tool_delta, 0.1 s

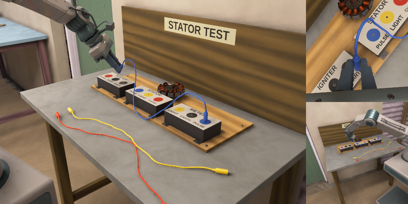R -138 353 1064, 56 82 13, -11 23 -97, 11. Base. Camera 491, -1 43 91, 100 2 0

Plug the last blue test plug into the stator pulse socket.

R523509512504515488489 B500500500
